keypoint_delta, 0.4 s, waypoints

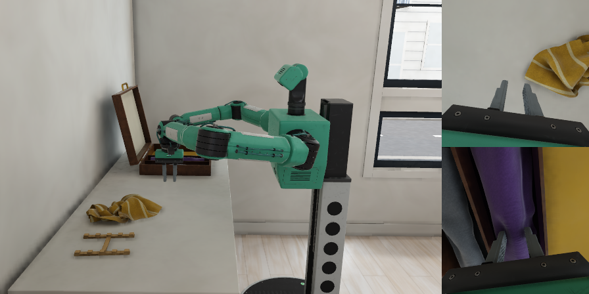R -243 632 2165, -1 100 -1, -2 1 100, 34. L -201 541 1538, 0 100 0, -100 0 -2, 28. Base. Camera 686, 0 25 97, 100 -2 0

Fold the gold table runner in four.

R493421487508501497491500505 L500500500500500500500500500 B500500500
